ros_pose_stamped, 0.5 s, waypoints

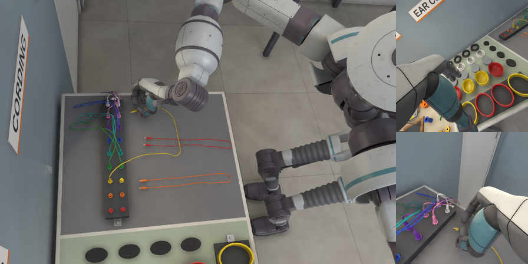R 746 -180 21, 39 15 -91, 34 -94 0, 2, tips 24 42 133, 27 75 136, 8 54 93. L 435 518 252, 0 0 -100, -100 0 0, 119, tips 21 14 152, 30 -130 154, 6 -130 154. Base. Camera 805 437 1068, -22 -44 -87, -98 11 19
right_pose: {position: {x: 0.7456, y: -0.1805, z: 0.0208}, orientation: {x: -0.962, y: -0.168, z: -0.211, w: 0.039}}
right_gripper: {position: 0.0018}
right_thumb: {thumb_x: 0.0236, thumb_y: 0.0422, thumb_z: 0.1332}
right_index: {index_x: 0.0265, index_y: 0.0746, index_z: 0.1356}
right_middle: {middle_x: 0.0084, middle_y: 0.0542, middle_z: 0.0926}
left_pose: {position: {x: 0.4350, y: 0.5177, z: 0.2520}, orientation: {x: -0.707, y: 0.707, z: 0.000, w: 0.000}}
left_gripper: {position: 0.1190}
left_thumb: {thumb_x: 0.0214, thumb_y: 0.0136, thumb_z: 0.1519}
left_index: {index_x: 0.0299, index_y: -0.1296, index_z: 0.1536}
left_middle: {middle_x: 0.0058, middle_y: -0.1301, middle_z: 0.1545}
base: {forward: 0.0000, left: 0.0000, turn_left: 0.000}

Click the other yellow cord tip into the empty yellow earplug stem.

right_pose: {position: {x: 0.7520, y: -0.1791, z: -0.0010}, orientation: {x: -0.962, y: -0.169, z: -0.211, w: 0.039}}
right_gripper: {position: 0.0000}
right_thumb: {thumb_x: 0.0241, thumb_y: 0.0457, thumb_z: 0.1332}
right_index: {index_x: 0.0270, index_y: 0.0711, index_z: 0.1356}
right_middle: {middle_x: 0.0089, middle_y: 0.0543, middle_z: 0.0930}
left_pose: {position: {x: 0.4351, y: 0.5178, z: 0.2524}, orientation: {x: -0.707, y: 0.707, z: 0.000, w: 0.000}}
base: {forward: -0.0001, left: -0.0001, turn_left: 0.000}
